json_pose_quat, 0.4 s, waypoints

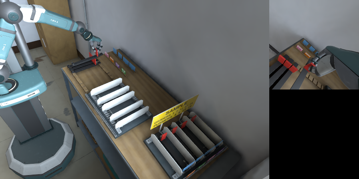R 28 606 177, -1 -3 -100, -1 100 -3, 1, tips 16 38 124, 23 54 125, 6 54 125. Base. Camera 1076 124 948, -53 45 -72, 59 81 7
{"arm": {"position": [0.028, 0.606, 0.177], "rotation": [0.006, 0.005, -1.000, 0.015], "gripper": 0.001, "thumb": [0.016, 0.038, 0.124], "index": [0.023, 0.054, 0.125], "middle": [0.006, 0.054, 0.125]}, "base": [0.000, 0.000, 0.000]}

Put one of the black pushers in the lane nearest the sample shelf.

{"arm": {"position": [0.028, 0.606, 0.179], "rotation": [0.006, 0.005, -1.000, 0.019], "gripper": 0.000, "thumb": [0.017, 0.053, 0.118], "index": [0.022, 0.047, 0.122], "middle": [0.005, 0.047, 0.121]}}
